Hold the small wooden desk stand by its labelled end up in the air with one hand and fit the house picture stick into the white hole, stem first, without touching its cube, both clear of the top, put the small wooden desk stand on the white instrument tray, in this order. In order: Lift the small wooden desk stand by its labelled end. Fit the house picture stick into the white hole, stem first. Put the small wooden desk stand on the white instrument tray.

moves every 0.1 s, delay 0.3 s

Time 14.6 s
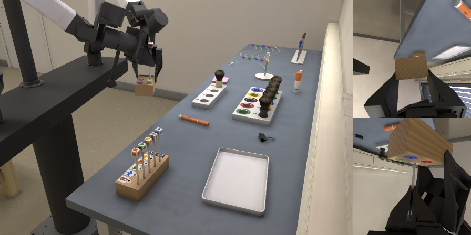C527 R481568489576536554444495583004 L475586492500564423600498499060

R492532498
R493534499498500506509
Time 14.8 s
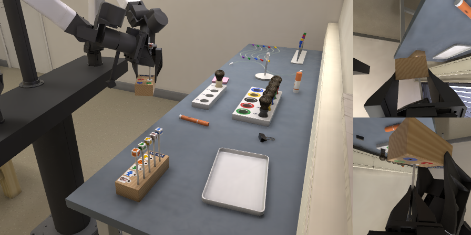C527 R481568489576536554444495583004 L475585492500564423600498499060

R493536500
R492536500
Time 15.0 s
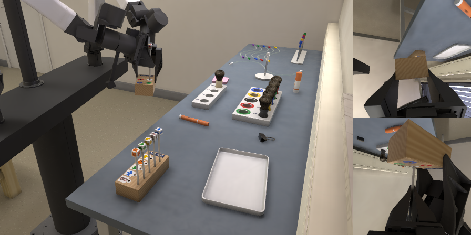C527 R480570488576538553444495583005 L475585492500564423600498499060

R491533499499500505500
R491530499
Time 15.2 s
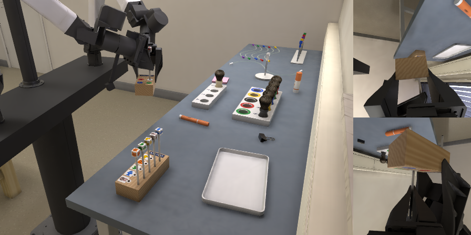C527 R480573488575539553444495583005 L475585492501564423600498499060

R490530499498500507500
R489530498
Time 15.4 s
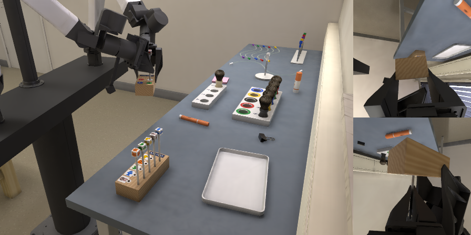C527 R480574488576537553444495583005 L475585492501564423600498500060

hold
R488530498
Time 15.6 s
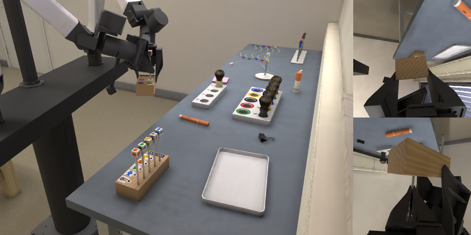C527 R480574489576536553444495583005 L475585492502564423600497500060

R489527498497500508525 L511475487491502493500
R494514499499500504500 L509481489493501495500
R500499501500499500500 L505488492495501497500
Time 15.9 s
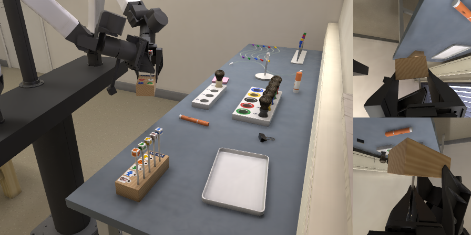C527 R481574489577536553444495583005 L475585492502564423600497500060

R503490501501499497500 L504490494496501498500
hold
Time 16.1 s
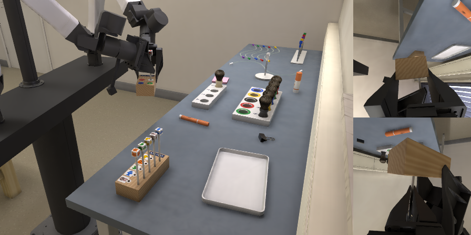C527 R480575489576537553444495583026 L476585492502564423600497500060

hold
R495489500500496496500 L503490494
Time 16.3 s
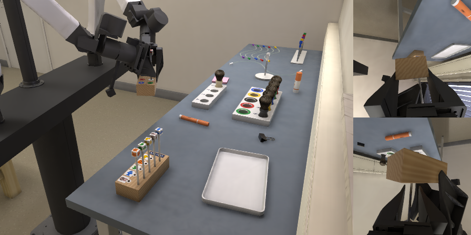C527 R480576488576538553444495583030 L476585492502564423600497500060

R486489496499492496500 L502491494497502498500
R472495488497488500500 L502492493497504499500
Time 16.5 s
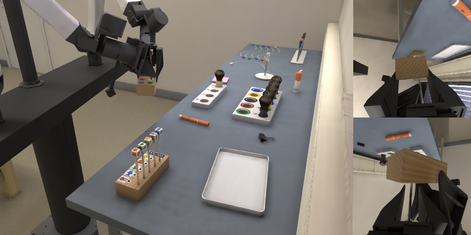C527 R480576488576538553445495583030 L476585492502564423600497500060

R460501480495484503500 L501494493497507499500
R464499474494481504500 L500494492497509500500
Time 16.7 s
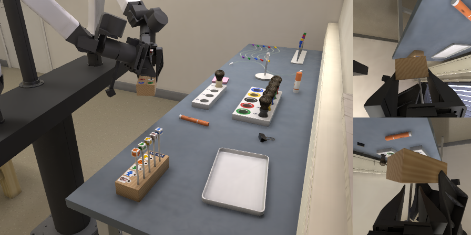C527 R480576488576537553444495583030 L476585492502564423600497500060

R474496472493480504540 L500494491497512500500
R479496474493479504540 L501492490497514500500
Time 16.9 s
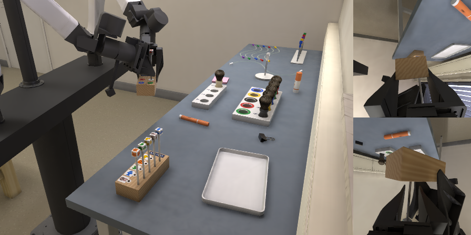C527 R478574487574537556441496581030 L476585492502564423600497500060

R480498475492479505540 L501491490497516500500
R481495478493479505524 L501490489497518500500
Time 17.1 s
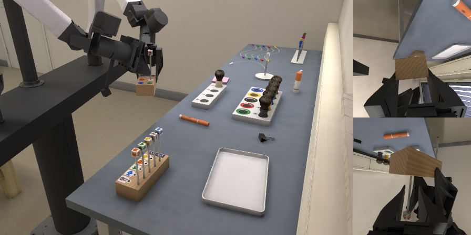C527 R474573483571538559437498577030 L475586492500565424600497498060

R481492479493480504500 L501489488496519500500
R480498481493480506500 L501489487496520500500
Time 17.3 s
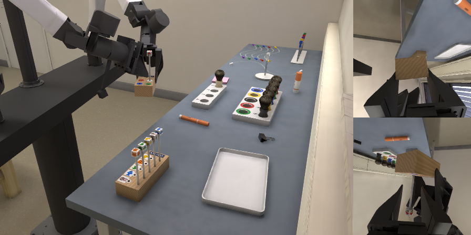C527 R472574480567541562433498574051 L475586491497565424600498494060

R478505482493480508500 L501489487496520501500
R478509483494479509500 L501489487496519501500
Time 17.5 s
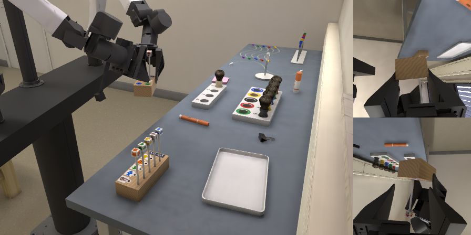C527 R470575475560546565427498568075 L475585490492565424599498487060

R480510484494478510500 L502489488496518501500
R487511485495478509500 L502490489496516501500
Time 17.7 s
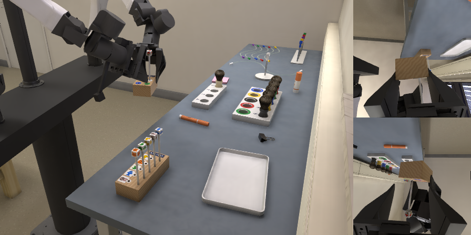C527 R469575472555549568423499563075 L476585489487565425598497480060

R493510485496479509500 L502491490496513501500
R499507488497482506500 L502492491496510501500
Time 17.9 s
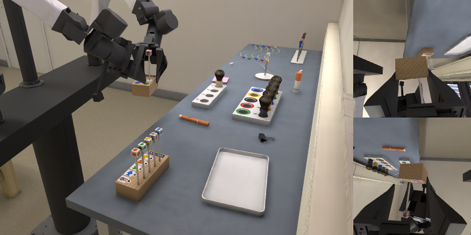C527 R467575470549553570418499558075 L476584488482565426596497474060

R503504491499485504500 L501492492496508501500
R502502494
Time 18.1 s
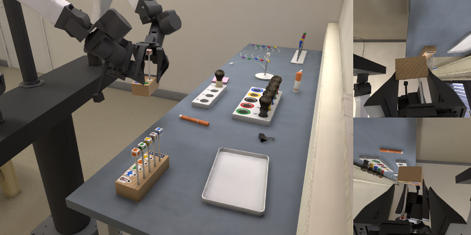C527 R466576468541556572414498551075 L477583486477565427595497468060

L501492494
hold
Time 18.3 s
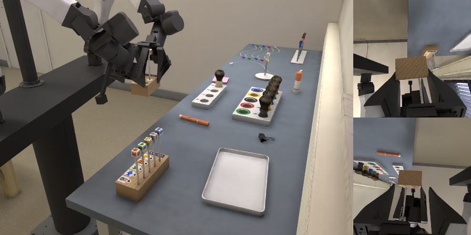C527 R467577466535559573411496545075 L477583486475565428593497464060

hold
R504507505500500500500 L502492494495502500500
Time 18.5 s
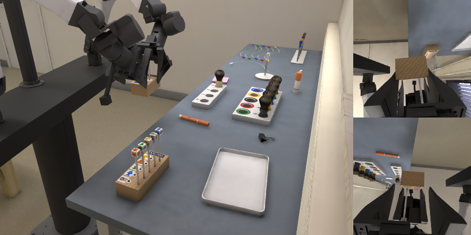C527 R468577465531559574409496541075 L477583486473565429593497463060

R510514509499502499500 L502491494496501499500
R512520517498503499500
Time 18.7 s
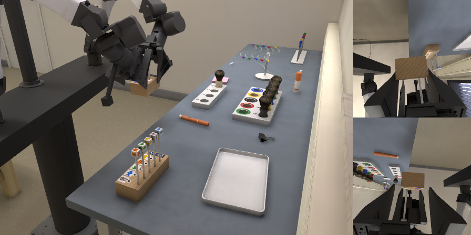C527 R467578465529560575408495539075 L477583486473565429592497462060

R513525524497503500500
R515522530497501499500
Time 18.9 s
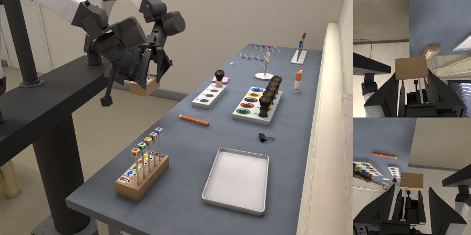C527 R467578465528560575408495539075 L477583486473565429592497462060

R518514532498501499500 L503491494
R519508526499501498500
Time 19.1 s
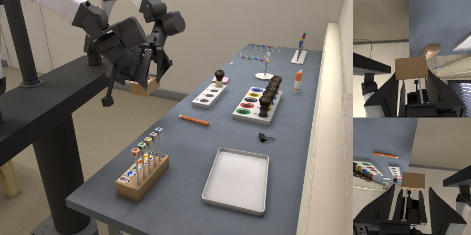C527 R469578466530559575408497540075 L477583486473565429592497462060

R518503518
R517499511
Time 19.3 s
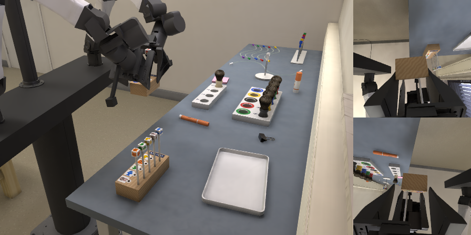C527 R470581471529560574408497539075 L477583486473565429592497462060

hold
hold
